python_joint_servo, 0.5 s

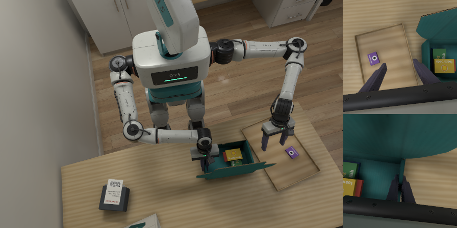R joints 80 -2 -95 80 -119 81 86, 495 84 36, 33 0 -94, 0 -100 0, 9. L joints 93 84 -95 116 -104 73 42, 454 421 121, 34 5 -94, 15 -99 0, 84. Torso joints 350. Base. Camera 709 -34 1174, -43 -1 -90, 14 99 -7
right.servo_j([1.390, -0.035, -1.662, 1.395, -2.075, 1.419, 1.494])
right.gripper.move(0.009)
left.servo_j([1.628, 1.472, -1.666, 2.020, -1.812, 1.269, 0.739])
left.gripper.move(0.084)
torso.move(0.350)
base.move(0.000, 0.000, 0.000)

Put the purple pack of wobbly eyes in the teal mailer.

right.servo_j([1.387, -0.032, -1.669, 1.404, -2.088, 1.413, 1.505])
right.gripper.move(0.000)
left.servo_j([1.529, 1.492, -1.671, 1.705, -1.789, 1.133, 0.599])
